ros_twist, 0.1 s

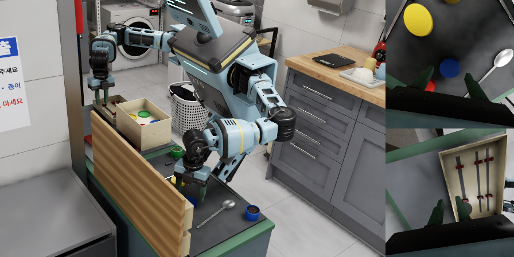R 505 -257 83, 0 0 -100, -100 0 0, 28. L 522 466 47, 1 0 -100, -50 86 0, 75. Base. Camera 1186 1277 903, -54 -68 -49, -80 59 8

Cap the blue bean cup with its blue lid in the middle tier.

right_twist: {linear: {x: 0.000, y: 0.000, z: 0.000}, angular: {x: 0.00, y: 0.00, z: 0.00}}
right_gripper: {position: 0.028}
left_twist: {linear: {x: 0.005, y: 0.006, z: -0.060}, angular: {x: 0.00, y: 0.00, z: 0.00}}
left_gripper: {position: 0.075}
cmd_vel: {linear: {x: 0.000, y: 0.000}, angular: {z: 0.00}}
